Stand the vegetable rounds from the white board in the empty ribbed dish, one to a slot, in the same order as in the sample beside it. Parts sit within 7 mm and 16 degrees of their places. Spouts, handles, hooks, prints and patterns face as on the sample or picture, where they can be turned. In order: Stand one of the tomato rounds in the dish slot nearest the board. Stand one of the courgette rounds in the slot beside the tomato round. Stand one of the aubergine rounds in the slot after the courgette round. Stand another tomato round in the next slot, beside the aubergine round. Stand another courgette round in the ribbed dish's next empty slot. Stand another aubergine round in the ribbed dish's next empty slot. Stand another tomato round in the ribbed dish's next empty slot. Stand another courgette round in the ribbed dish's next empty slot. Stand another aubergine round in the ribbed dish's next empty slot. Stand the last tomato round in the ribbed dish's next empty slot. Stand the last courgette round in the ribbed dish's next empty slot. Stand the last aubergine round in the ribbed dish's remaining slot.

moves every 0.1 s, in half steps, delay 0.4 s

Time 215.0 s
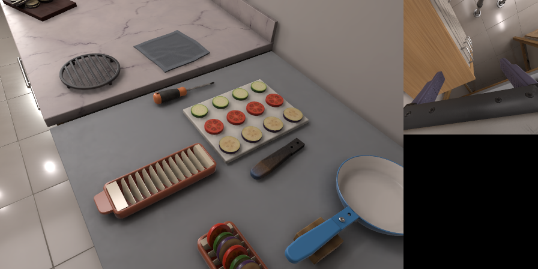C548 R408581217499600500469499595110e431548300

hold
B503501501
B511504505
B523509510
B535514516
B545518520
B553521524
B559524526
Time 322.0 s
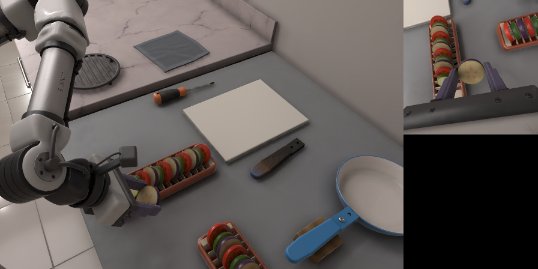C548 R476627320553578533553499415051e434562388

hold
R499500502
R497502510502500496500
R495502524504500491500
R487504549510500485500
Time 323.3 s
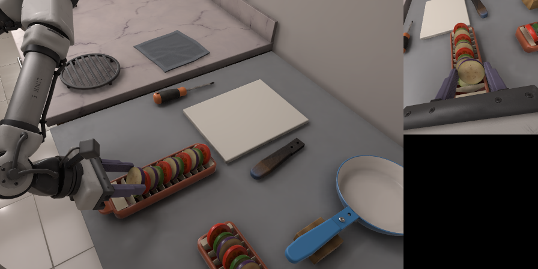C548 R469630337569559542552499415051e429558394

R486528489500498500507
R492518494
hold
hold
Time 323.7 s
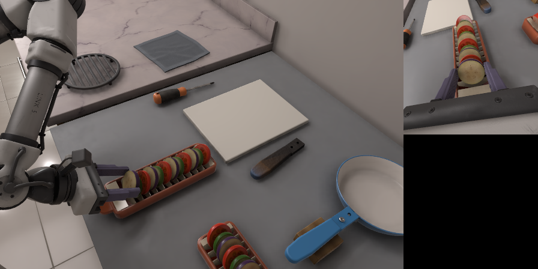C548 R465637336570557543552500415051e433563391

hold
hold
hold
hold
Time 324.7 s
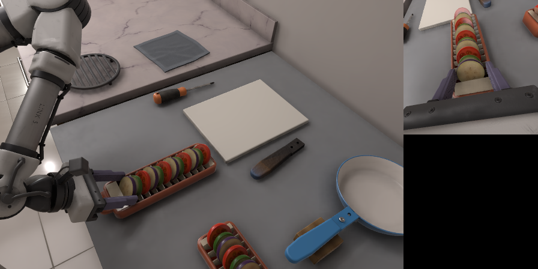C548 R463638335568559542553500415058e433564391

R514424509489502517537
R508450506493500510500
R505478503497500505500
hold
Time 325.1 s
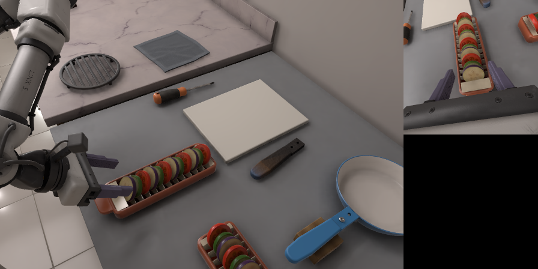C548 R463623335560571537553500415081e423556401

R500500500
hold
hold
hold
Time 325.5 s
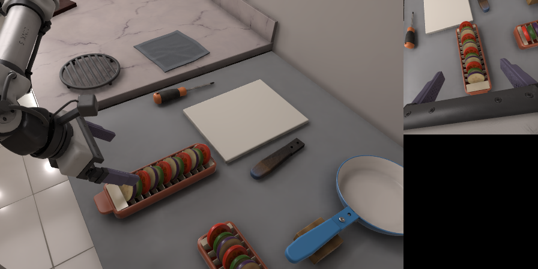C548 R465614336555577533552500415110e419555404

hold
hold
hold
hold
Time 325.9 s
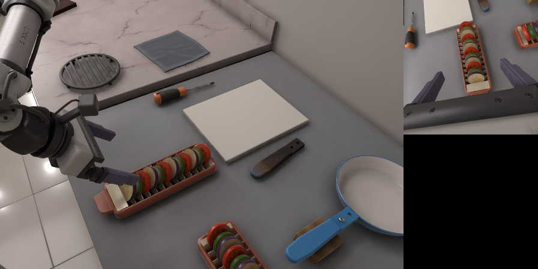C548 R465614336555577533552500415110e419555404

hold
hold
hold
hold
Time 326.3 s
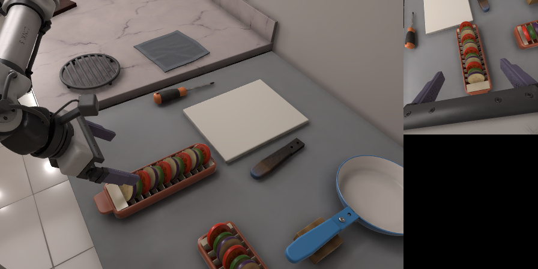C548 R465614336555577534552500415110e419555404

done
